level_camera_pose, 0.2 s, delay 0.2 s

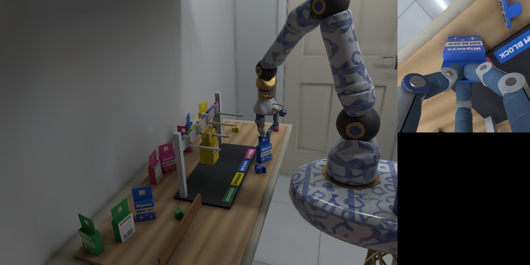R 216 540 1106, 0 100 0, -100 0 -1, 3, tips 0 -8 148, 8 4 147, -11 6 148. Base. Camera 673, -3 42 91, 100 7 0
R554635527500600500400500499003t500500500i500500500m500500500 B500500500

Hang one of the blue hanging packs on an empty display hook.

R554629527500600500400500499000t500509494i488493493m514492492
